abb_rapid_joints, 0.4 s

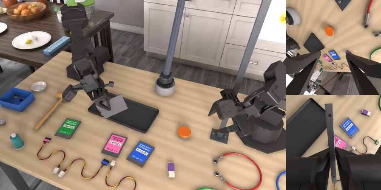R joints 45 25 68 17 78 86, 381 -67 963, -10 31 -95, 69 71 16, 6. L joints 14 -24 129 37 68 -36, 281 297 983, 2 -58 -81, 62 64 -45, 53. Camera 852 340 1561, -66 -36 -66, -48 88 0
T_ROB_R: MoveAbsJ [45.0,25.3,68.0,17.1,78.4,85.6], vmax, fine, tool0;
T_ROB_R: g_MoveTo 6.0;
T_ROB_L: MoveAbsJ [14.1,-23.8,128.9,37.0,68.4,-35.9], vmax, fine, tool0;
T_ROB_L: g_MoveTo 53.0;

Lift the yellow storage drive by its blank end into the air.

T_ROB_R: MoveAbsJ [50.5,28.1,66.4,28.0,71.9,119.7], vmax, fine, tool0;
T_ROB_R: g_MoveTo 1.6;
T_ROB_L: MoveAbsJ [23.7,-15.1,121.2,48.6,70.5,-57.5], vmax, fine, tool0;
